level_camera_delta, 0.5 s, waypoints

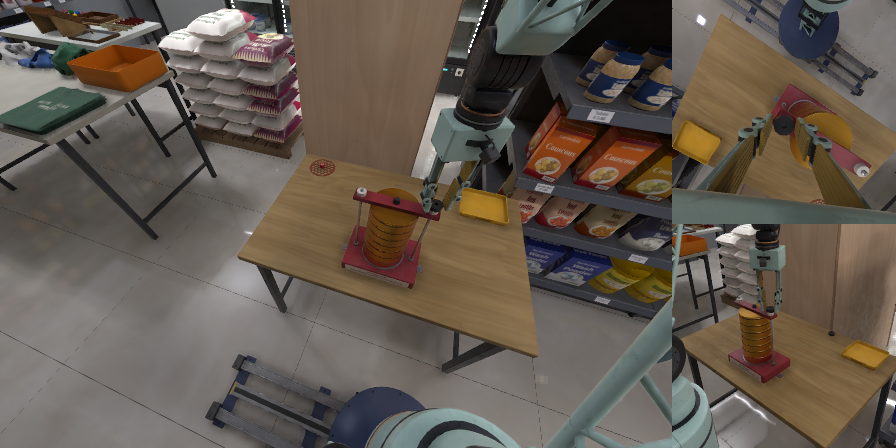R 274 496 465, 0 100 0, -100 0 -9, 45. Base. Camera 854, 0 79 62, 100 0 0

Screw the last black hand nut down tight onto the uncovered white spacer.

R500488501500499500508 B500500500
